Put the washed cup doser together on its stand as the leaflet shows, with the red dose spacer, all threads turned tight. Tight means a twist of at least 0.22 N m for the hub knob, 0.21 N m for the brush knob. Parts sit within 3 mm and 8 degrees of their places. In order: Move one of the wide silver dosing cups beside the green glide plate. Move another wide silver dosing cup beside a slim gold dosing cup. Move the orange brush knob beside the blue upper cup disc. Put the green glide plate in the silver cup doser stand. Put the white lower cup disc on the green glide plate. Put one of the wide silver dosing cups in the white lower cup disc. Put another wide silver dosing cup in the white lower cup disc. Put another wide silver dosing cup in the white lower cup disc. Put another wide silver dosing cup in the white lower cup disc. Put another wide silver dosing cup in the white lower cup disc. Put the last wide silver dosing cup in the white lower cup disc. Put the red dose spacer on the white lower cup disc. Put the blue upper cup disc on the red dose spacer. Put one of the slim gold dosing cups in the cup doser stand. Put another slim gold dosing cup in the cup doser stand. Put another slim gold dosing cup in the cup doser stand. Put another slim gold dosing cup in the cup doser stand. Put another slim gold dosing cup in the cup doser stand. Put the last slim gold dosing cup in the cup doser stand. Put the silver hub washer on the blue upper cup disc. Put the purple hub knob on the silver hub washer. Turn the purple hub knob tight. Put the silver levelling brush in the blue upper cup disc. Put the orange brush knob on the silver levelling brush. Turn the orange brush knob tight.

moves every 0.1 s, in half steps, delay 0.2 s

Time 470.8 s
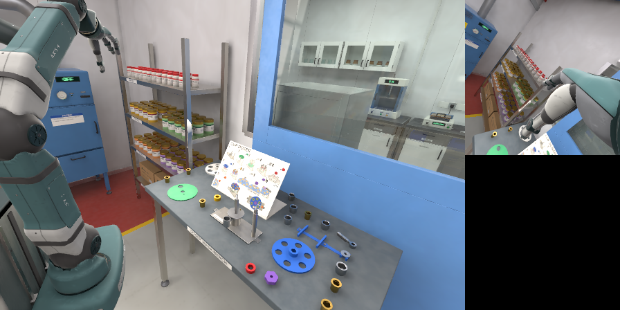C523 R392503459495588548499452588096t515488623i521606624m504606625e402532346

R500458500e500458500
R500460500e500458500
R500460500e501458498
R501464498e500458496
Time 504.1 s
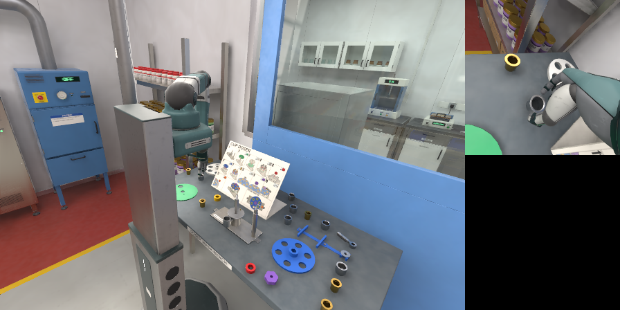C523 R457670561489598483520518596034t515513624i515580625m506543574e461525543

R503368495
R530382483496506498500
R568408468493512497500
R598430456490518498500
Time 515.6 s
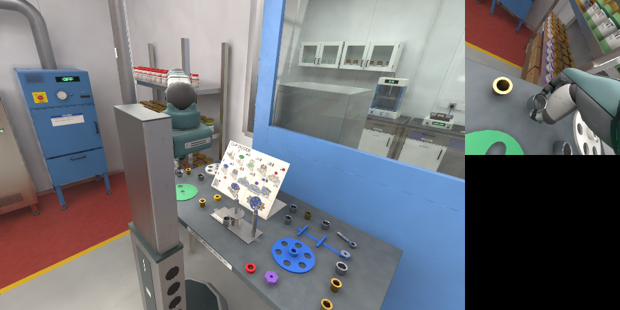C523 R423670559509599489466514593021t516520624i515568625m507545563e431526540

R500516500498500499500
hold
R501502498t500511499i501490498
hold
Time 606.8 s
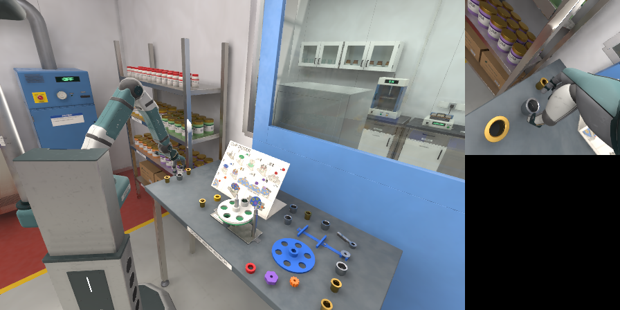C523 R423668559500600500550500587034t515513625i515580626m507544574e393537499

R499516497t500504500i500495500
Rt500504500i500494500
Rt500504500i500494500
R500500500t500504500i500494500
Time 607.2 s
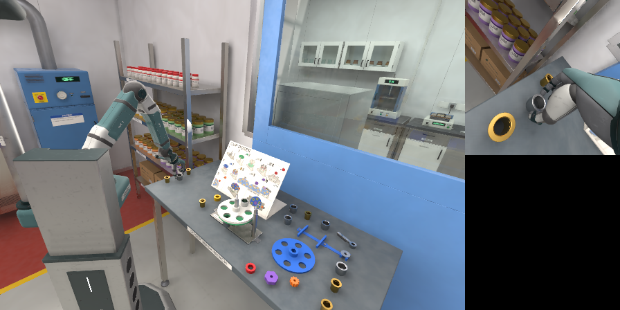C523 R423673558500600500550500587026t515518625i515574626m507544574e394539501

Rt500504500i500499500
Rt500502499i500497499
Rt500506499i501493499m500500499
Rt500509498i501489497m500500497
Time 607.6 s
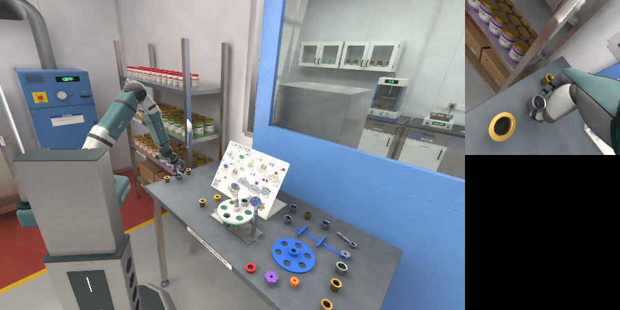C523 R423673558500600500550500587022t515521625i515571626m507544574e394539501

R500496500t500510498i501489497
R500488500t501511498i501489497m500500497
R502468501t501512498i501490498m500500497
R505448494500502500500m500500497
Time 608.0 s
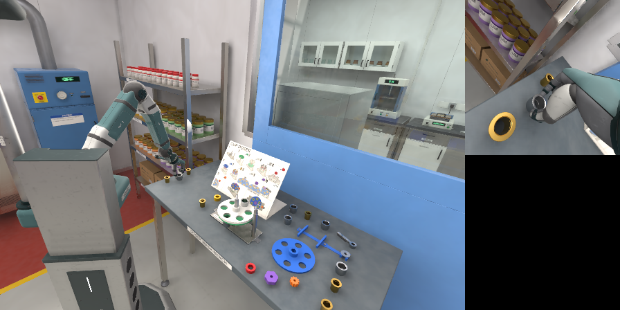C523 R423672558500600500550500587020t515521624i515568625m507544572e394539501

R524434469500508500500m500500497
R546430444500516500500
R566442421500524500500t501511498i502489498m500500497
R578456406499528502500
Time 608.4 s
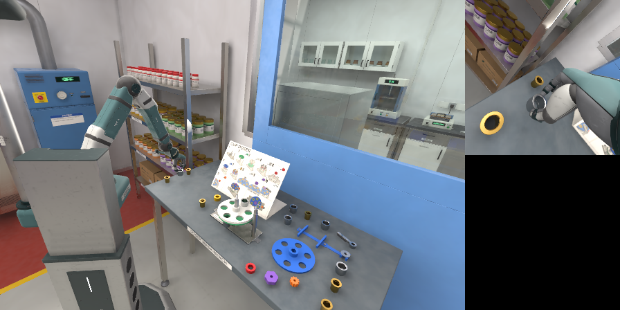C523 R428659553500600501555499583020t515521624i515569625m507544568e391530490

R586464399497530501500m500500497
R588466398498532499500
R587468395498532499500
R588466394498532499500m500501498
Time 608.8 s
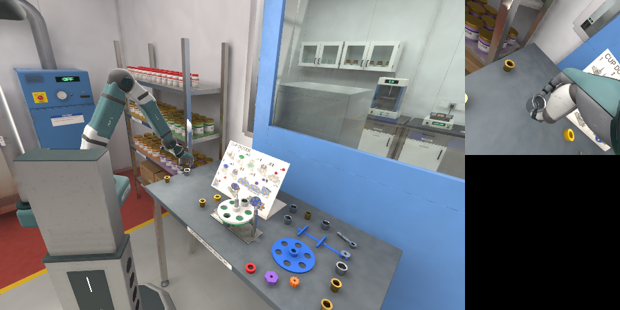C523 R444651533500600500572500569020t515521624i516569626m507544564e392524476

R588466394498532499500
R589466392498534499500
R589466392498532499500
R589464392498532499500
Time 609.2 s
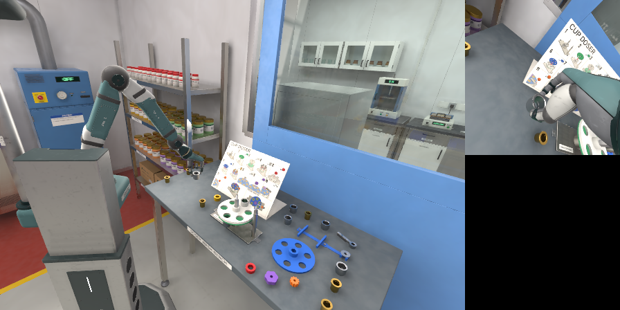C523 R461644512499600500586500550020t515521624i516569626m507545562e392522466

R589466392498530499500
R589466392498530499500
R587464391498528499500
R587464391498528499500
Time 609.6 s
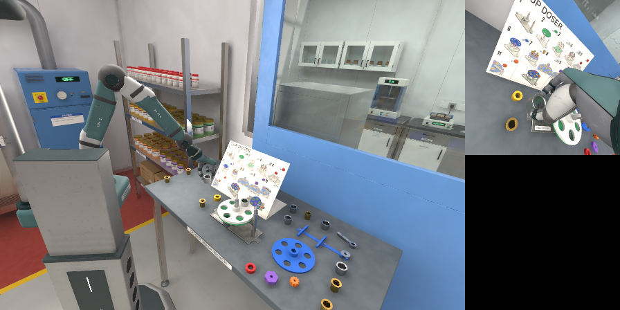C523 R479636491499600500595501530020t515521624i516569626m507545562e394521459

R585466390499526497500
R587468391499524497500
R586470393498524499500
R584480394500522500500
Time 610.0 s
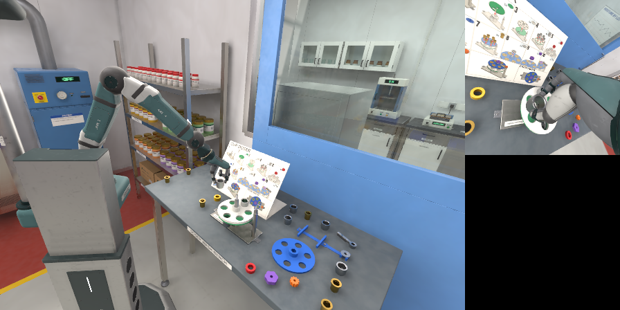C523 R495630472500600500599500514020t515521624i516569626m507545562e397522455

R578514400498520499500
R569552411498516499500
R546582440498510499500
R524594469t502511498
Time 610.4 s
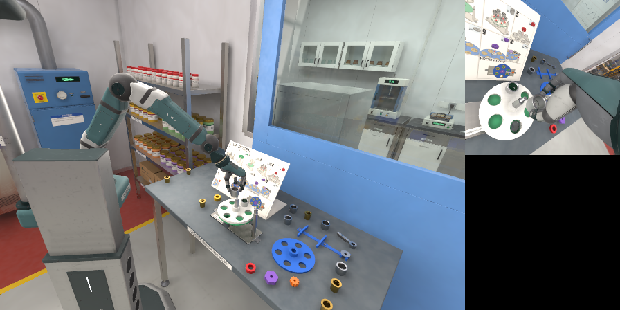C523 R513632450499600500600501497020t515521624i516569626m507545562e411530449

R506580487499502497500
R500558496
R499530497
R498512499
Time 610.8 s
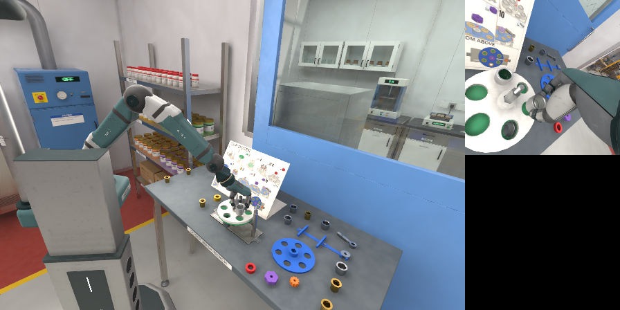C523 R516647446500600500600500495021t516521624i516569626m507545562e420536447

hold
hold
R503500499
R503504499498498499500
R501516498
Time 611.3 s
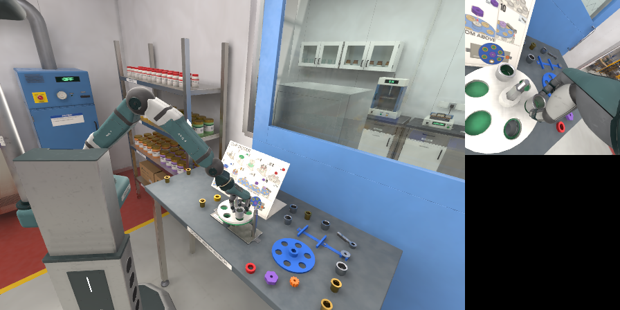C523 R516650446500600500600500495021t516521624i516569626m507545562e422538447

R500526500
R500520500
hold
hold
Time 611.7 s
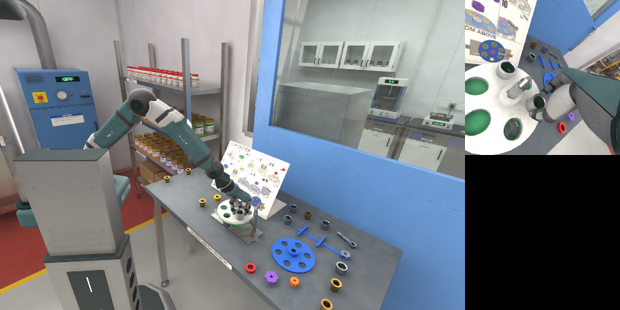C523 R516653446500600499600500496021t516521624i516569626m507545562e423539447

Rt501508499i500492498
Rt500503500i500497500
R500498500t500499500i500501500
Rt500497500i501503500
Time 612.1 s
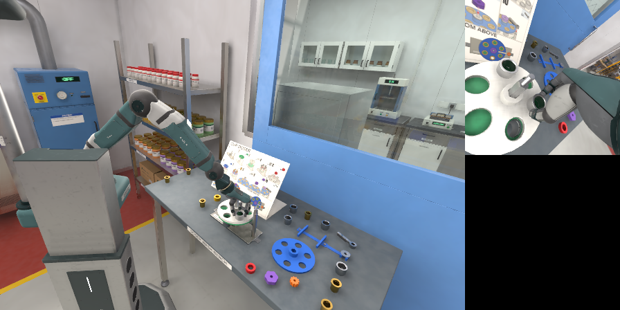C523 R516654446500600499600500496021t516521624i515569626m507545562e424540447

Rt500495500i501505500
Rt500488500i500514500m500499505
Rt500493500i500511500m500498507
Rm500498508
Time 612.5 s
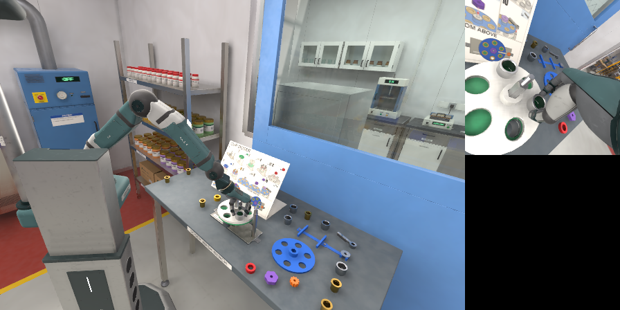C523 R516653446500600499600500496025t516518625i516572626m507545562e424540447

Ri500501500m499500506
Rm499501505
hold
Rm500500502
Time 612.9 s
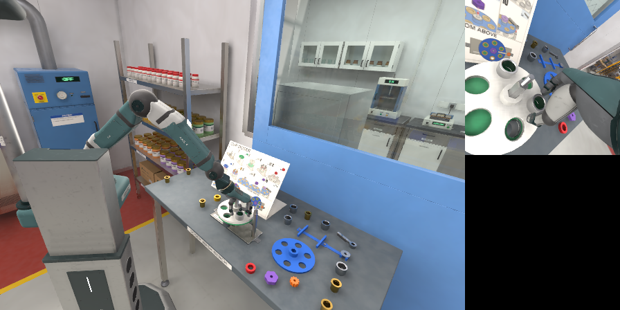C523 R516653446500600499600500496037t516511625i516583626m506543571e424540447

R500498500
R500494500
R500488500
R500472500
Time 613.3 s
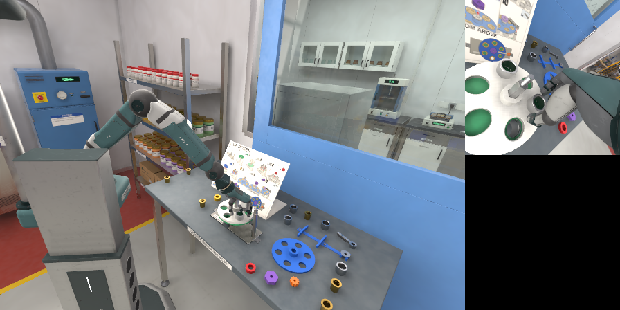C523 R516653446500600499600500496037t516511625i516583626m506544574e424539447

R499454502
R498428514500498500500
R496412531499494502500
R492418563499488502500
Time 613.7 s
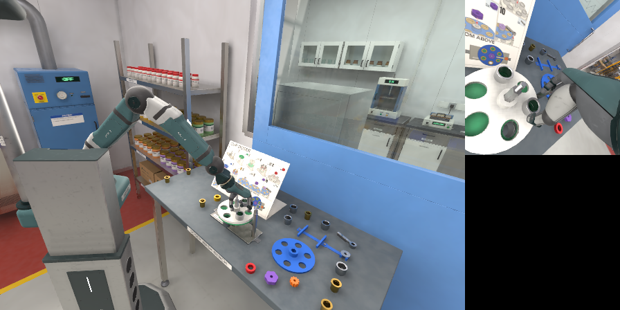C523 R516646446500600499600499496037t516511625i516583626m506544574e421537447

R489436592500482500500
R489456612500478500500
R488476618500478500500
R489498612502480501500
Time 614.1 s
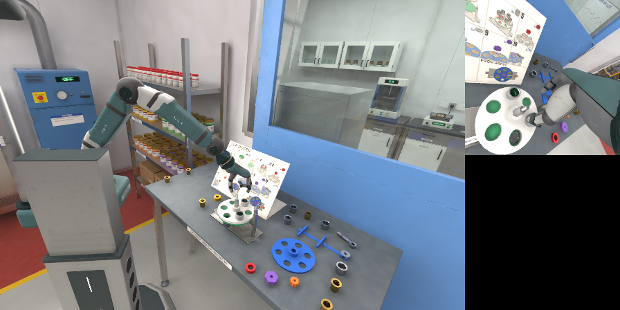C523 R514629464500600499600500508037t516511625i516583626m506544574e411530453

R490518599502482501500
R492532569500488500500
R495536539500494500500
R497524516
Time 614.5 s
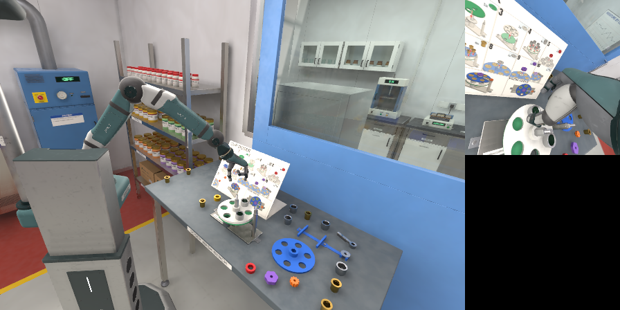C523 R512632483500600499598500521037t516511625i516583626m506544574e412531459

R499510506
R498502504500500500500
hold
hold
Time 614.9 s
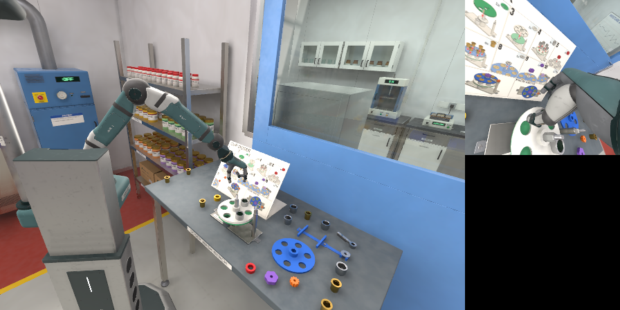C523 R512635485500600499598500522037t516511625i516583626m506544574e414532460

hold
B500500502
B500500510
B500500522
B500500535
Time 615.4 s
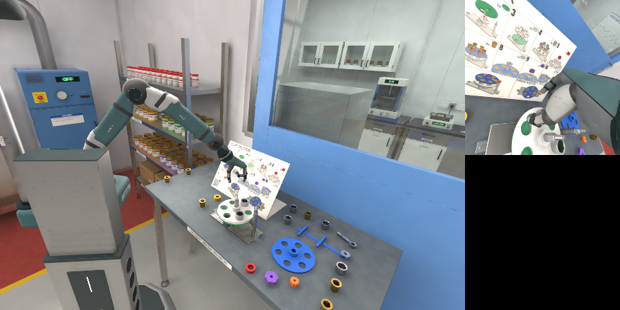C523 R512635486500600499597500522037t516511625i516583626m506544574e414532460

R499500502 B500500545
B500500555
B500500563
B499500570
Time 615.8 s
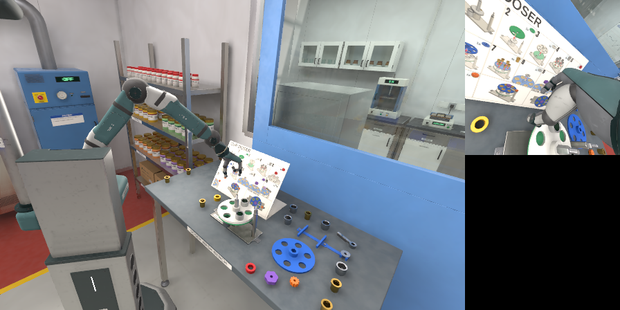C523 R504635505500600499594500535037t516511625i516583626m506544574e410532467

R499500502 B499500575
B499500579
B499500580
B499500579
